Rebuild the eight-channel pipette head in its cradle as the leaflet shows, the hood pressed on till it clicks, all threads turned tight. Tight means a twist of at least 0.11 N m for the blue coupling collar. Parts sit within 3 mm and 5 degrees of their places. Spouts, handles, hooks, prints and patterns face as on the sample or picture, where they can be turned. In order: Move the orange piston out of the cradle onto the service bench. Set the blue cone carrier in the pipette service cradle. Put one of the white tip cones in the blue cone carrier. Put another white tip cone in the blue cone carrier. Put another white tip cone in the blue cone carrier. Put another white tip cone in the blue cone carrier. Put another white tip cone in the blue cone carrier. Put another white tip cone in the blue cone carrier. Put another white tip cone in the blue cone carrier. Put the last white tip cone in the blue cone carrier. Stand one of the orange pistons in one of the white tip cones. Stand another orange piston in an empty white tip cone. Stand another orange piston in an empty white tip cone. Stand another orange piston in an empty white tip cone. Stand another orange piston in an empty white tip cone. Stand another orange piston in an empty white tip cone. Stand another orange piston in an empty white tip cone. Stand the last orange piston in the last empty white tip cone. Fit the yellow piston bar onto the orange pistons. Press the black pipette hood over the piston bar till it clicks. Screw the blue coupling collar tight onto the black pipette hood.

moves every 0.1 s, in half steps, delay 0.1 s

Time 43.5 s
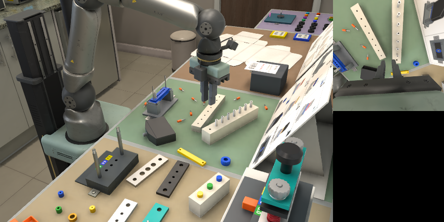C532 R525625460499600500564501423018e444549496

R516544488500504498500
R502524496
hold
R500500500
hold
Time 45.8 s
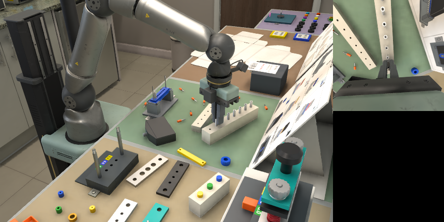C532 R530638456500600500561500421007e451552492

R498414502
R482412516500496502500
R465422533500492502500
R447446549500486500500
R433472562500482500500
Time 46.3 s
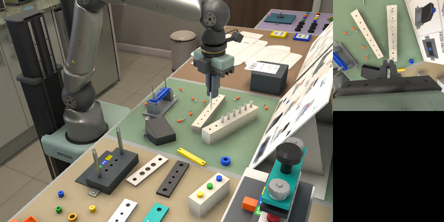C532 R524616461500600500564500424007e444549496

R428492568500480500500
R426504570500480500500
R426510570500482502500
R426512570502482502500
R428514570502480500500
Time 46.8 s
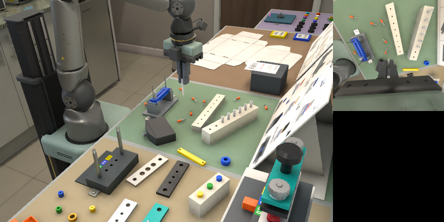C532 R506615477500600499576499435007e421543506

R428516568500480500500
R431526564500482502500
R437534557500484502500
R457534539500490500500
R478530521502494500500
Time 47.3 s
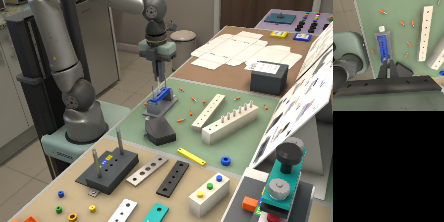C532 R486622496500600499587499451007e400544514

R494518508
R498506502
hold
hold
R500508500
R500518500
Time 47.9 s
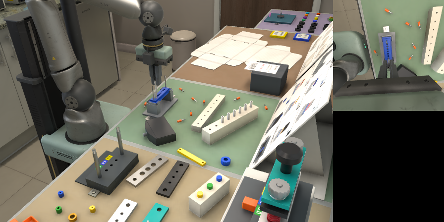C532 R484626498500600500588500452007e398544514

R500530500
R500536500
R500536500
R500530500
R500518500
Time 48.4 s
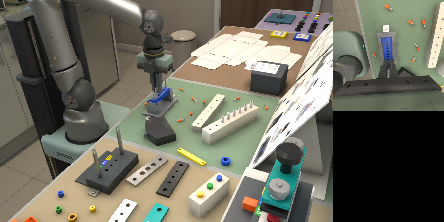C532 R484634498500600500588500452007e400544514

R500506500
hold
hold
R500500500500500500511
hold
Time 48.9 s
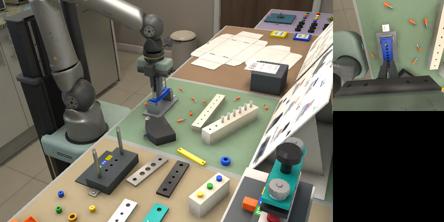C532 R484636498500600500588500452007e401544513

hold
hold
R500490500
R502474500
R510450492500502500500
R524428481500506500500
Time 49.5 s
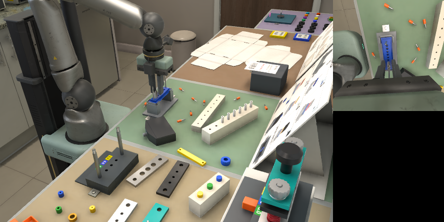C532 R484634498500600500588500452018e400544514

R543434467500510500500
R567470450500516500500
R583500438500520500500
R584510434500520500500
R582514434500520500500
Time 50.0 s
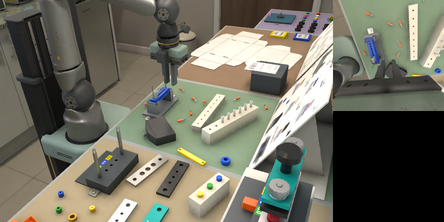C532 R496621489500600500583500444018e413543510

R585516436498520500500
R585514436498520500500
R585514436500520498500
R583520438500518498500
R579528442498518500500e587534470
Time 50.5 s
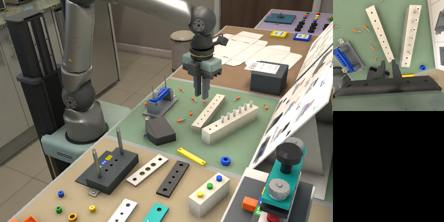C532 R519625471500600500570500429018e439547499

R563536455498514500500
R535540475500508498500
R512530490
R502514498
hold
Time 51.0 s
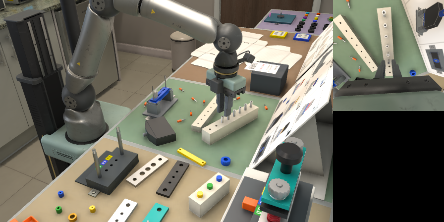C532 R535634460500600500561500421018e454553493

hold
R500500500
R500510500
R500526500
R500530500
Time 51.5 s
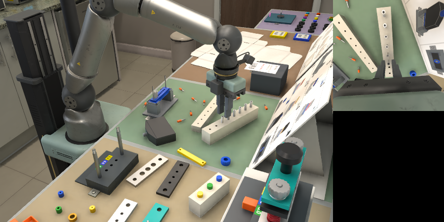C532 R535635460500600500561500421018e454553494

R500520500
hold
R500502500
R500500500500500500489
hold
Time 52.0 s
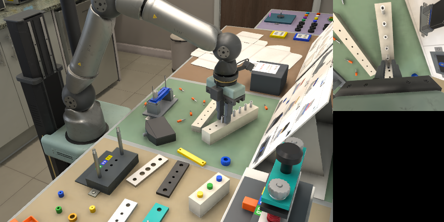C532 R535640460500600500561500421018e455554493

hold
R500500500500500500497
hold
hold
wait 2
R500484500
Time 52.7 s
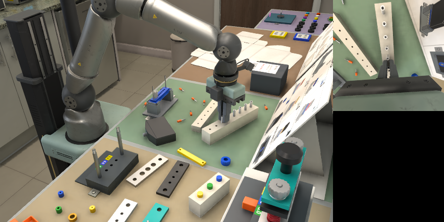C532 R535640460500600500561500421007e455554493

R500464500
R500436500
R496418502
R476422519500494500500
R453442537500488502500
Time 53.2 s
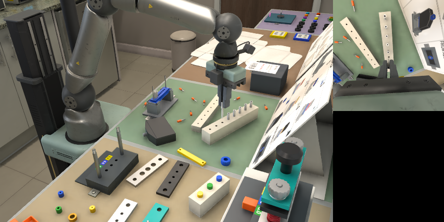C532 R535627460500600500561500421007e452552494

R435468554500484502500
R427492562500484500500
R423502564500482500500
R421504564500482500500
R423504564500482500500
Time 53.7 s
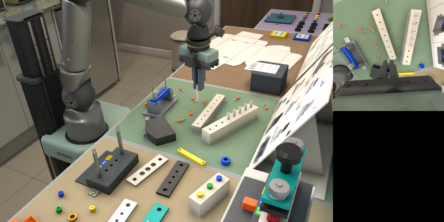C532 R517619474500600500572500430007e433545503

R423502564500482502500
R423504562502480502500
R423504562502480500500
R425508562500482500500
R431516556500484502500
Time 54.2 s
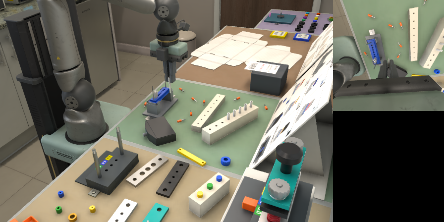C532 R496620491501600500583499444007e409543510

R453524537500490502500
R476526519
R494518506502498500500
hold
hold
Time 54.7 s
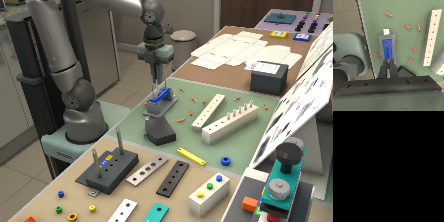C532 R485626500500600500588500452007e398544513

hold
R500508500
R500518500
R500528500
R500536500
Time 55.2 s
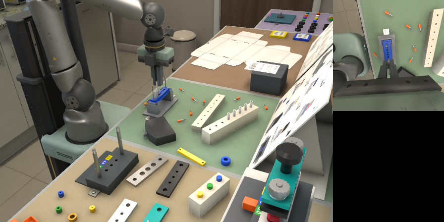C532 R485628500500600500588500452007e399544513

R500536500
R500532500
R500518500
hold
hold
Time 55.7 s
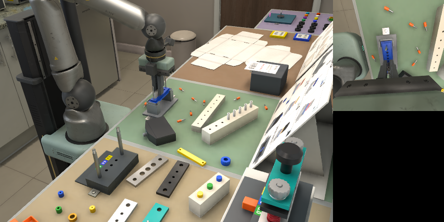C532 R485636500500600500588500452007e402544512

R500500500
R500500500500500500511
hold
hold
hold
R500496500
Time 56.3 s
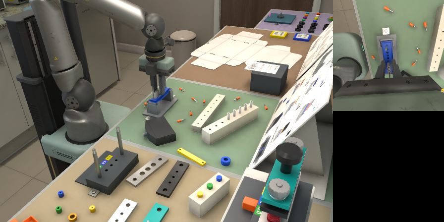C532 R485636500500600500588500452018e402544513

R500480500
R504460498
R518438488500504500500
R537426475500508500500
R561452459500514500500
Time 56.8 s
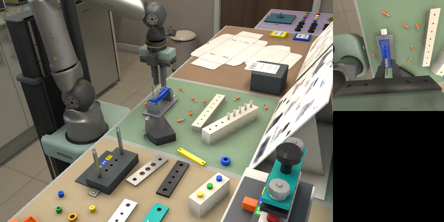C532 R488625498501600500587500450018e401544513

R581488446500518500500
R591508440500520502500
R591514440500520500500
R591516440500520500500
R591514440498520500500
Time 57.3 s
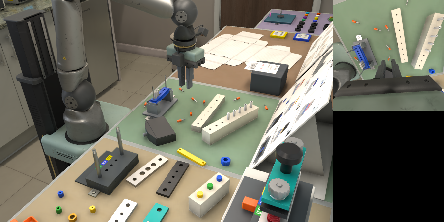C532 R510623483500600501577501436018e423543507

R593516440498518500500
R589518440500518498500
R587524442500520498500
R579532448498518498500
R553538467498512498500
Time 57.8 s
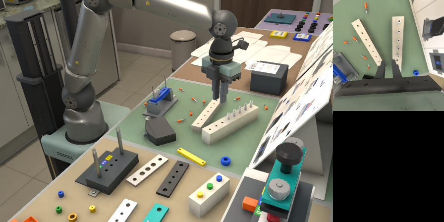C532 R535628467499600500564501423018e449551497

R526538483
R508522496
R502508500500500500500
hold
hold
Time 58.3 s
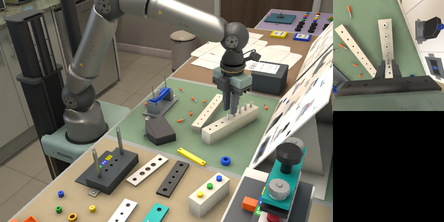C532 R540634464500600500561500421018e457555494

R500518500
R500532500
R500528500
R500512500
R500504500
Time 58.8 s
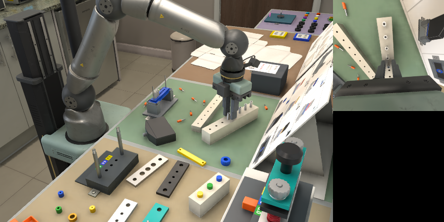C532 R540639464500600500561500421018e458556493

hold
R500500500500500500489
hold
hold
R500500500500500500497
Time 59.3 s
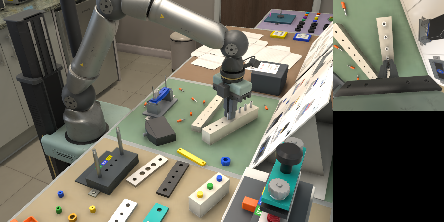C532 R540640464500600500561500421007e458556493

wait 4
R500484500
R500464500
R500436500
R494420504
R470426521500494500500
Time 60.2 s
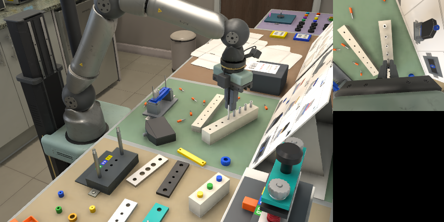C532 R540629464500600500561500421007e457555494

R445448539500488500500
R427470552500484500500
R421486556500482500500
R419496558500482502500
R419502558502482502500
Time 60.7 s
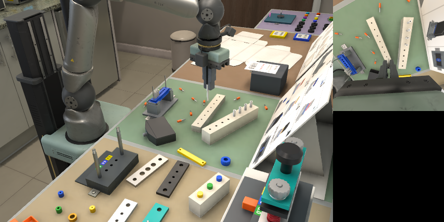C532 R523619476501600499571499429007e439547501

R419504558502482500500
R419502558500482500500
R419504560500482502500
R421508558500482502500
R421512556500482500500
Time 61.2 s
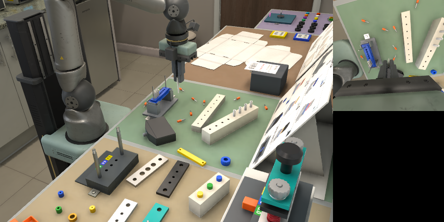C532 R503620490500600500581500441007e416543509

R427516552502484500500
R449522537502490502500
R472524519500494502500
R488516508
hold
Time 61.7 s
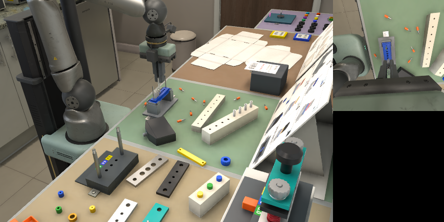C532 R486626502500600500588500452007e400544513

hold
hold
R502508500
R502518500
R500528500
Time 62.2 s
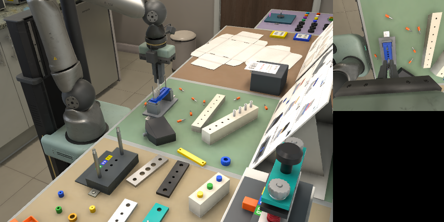C532 R486627502500600500588500452007e400544513

R500536500
R500536500
R500532500
R500518500
hold
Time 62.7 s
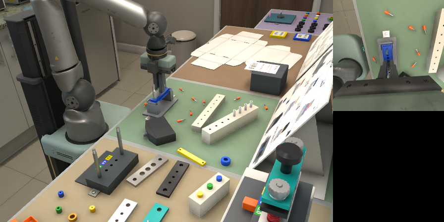C532 R486635502500600500588500452007e403544512

R500500500
hold
R500500500500500500511
hold
hold
hold
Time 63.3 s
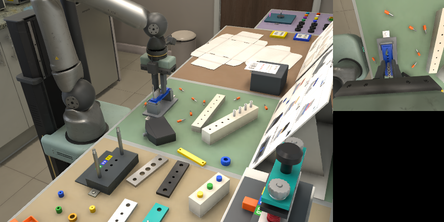C532 R486636502500600500588500452018e403544512

R500498500
R500484500
R502464498
R510438494500502498500
R524424487500504500500
R547440473500510500500
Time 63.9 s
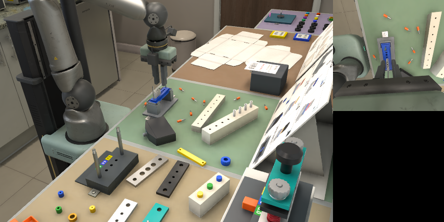C532 R488626501501600500587499451018e401544513

R571470458500514500500
R581496450500516502500
R585512448500518500500
R587518448500518500500
R587516450500518500500
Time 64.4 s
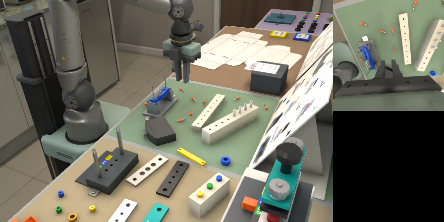C532 R508621489500600500579500439018e419543508

R587516450500518498500
R587516450500516498500
R587516450498516500500
R585518450498518500500
R579526454500516498500
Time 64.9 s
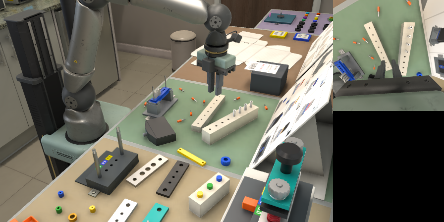C532 R532625475499600500568501427018e444549499

R571534458500514498500
R547538471500510498500
R522534487
R506518498
R500506500
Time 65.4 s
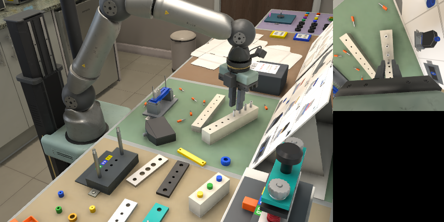C532 R545634467500600500561500421018e461557494

hold
R500500500
R500502500
R500518500
R500532500
R500526500
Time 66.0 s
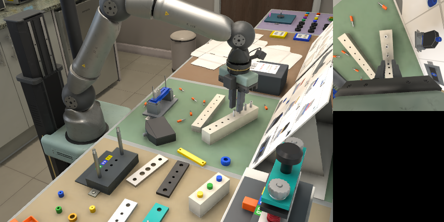C532 R545636467500600500561500421018e461557494

R500512500
hold
hold
R500500500500502500489
hold
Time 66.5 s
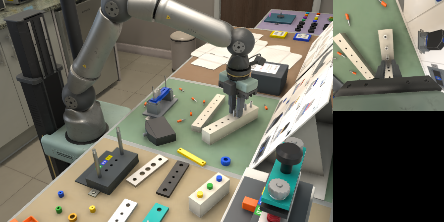C532 R545640467500600500561500421018e462558493

hold
R500500500500500500497
hold
hold
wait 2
R500484500
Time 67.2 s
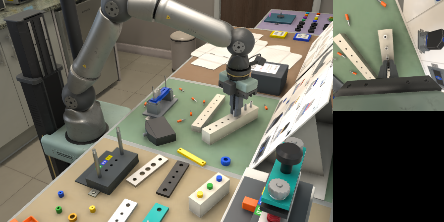C532 R545640467500600500560500420007e462558493

R500464500
R500436500
R492422504500498500500
R463440525500492500500
R433468544500486502500
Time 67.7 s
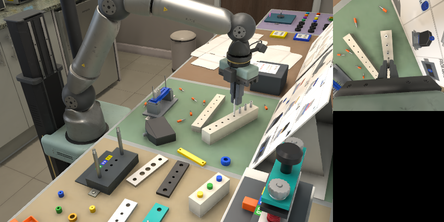C532 R545627468500600500561500421007e459556494

R419486552500482500500
R415492554500482500500
R413494554500482502500
R415496552500482502500
R417496552500484500500
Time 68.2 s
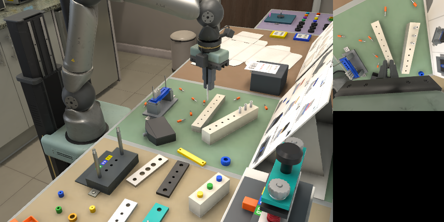C532 R526622480500600500571500430007e437546503

R415496554500484500500
R415498554500482502500
R417500552500482502500
R419504552500484500500
R423510550502484500500
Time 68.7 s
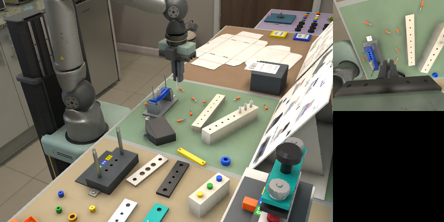C532 R500622496500600499583500444007e413543510

R445518535502488502500
R470520519500494502500
R488514508
hold
hold
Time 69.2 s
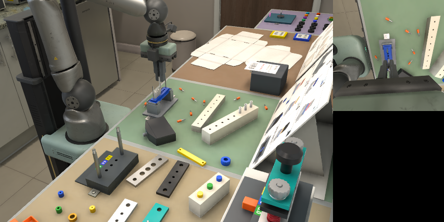C532 R487626504500600500588500452007e400544513

hold
R500508500
R500518500
R500528500
R500536500
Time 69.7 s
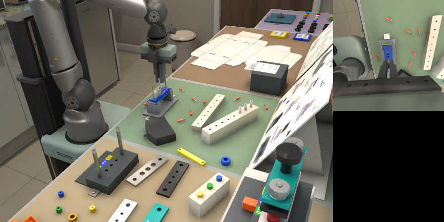C532 R487627504500600500588500452007e401544513

R500536500
R500530500502500498500
R500518500
R500506498500500500500
hold
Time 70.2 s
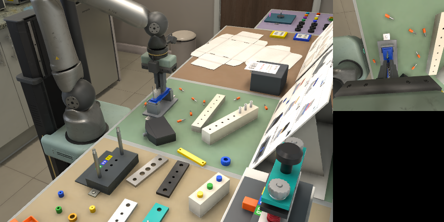C532 R487636504501600501588500452007e403544512

R500500500
R500500500500500500511
hold
hold
hold
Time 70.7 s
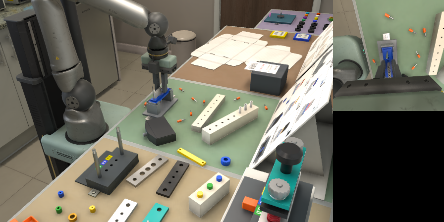C532 R487636504500600500588500452018e404544512

R500498500
R502484500
R504464500
R514440494500502500500
R530426483500506500500
R555448471500510500500
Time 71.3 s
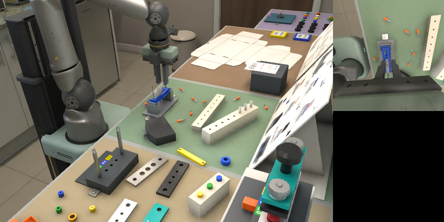C532 R490626503501600500587500451018e402544513

R577480460500514500500
R589502454500518500500
R591510454500518500500
R591514452498516500500
R591514452498516500500
